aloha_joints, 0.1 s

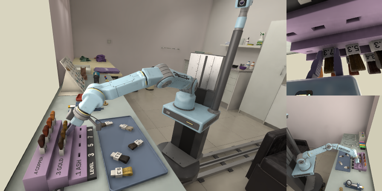R joints -11 70 -41 49 26 42 -7, 858 -73 844, 53 -23 -82, 37 93 -2, 28. Torso joints 455. Base. Camera 983 475 1215, -66 -66 -35, -73 68 9
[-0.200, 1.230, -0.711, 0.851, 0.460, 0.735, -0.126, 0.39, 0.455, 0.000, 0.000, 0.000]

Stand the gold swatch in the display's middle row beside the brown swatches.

[-0.192, 1.239, -0.703, 0.837, 0.459, 0.743, -0.135, 0.28, 0.455, 0.000, 0.000, 0.000]
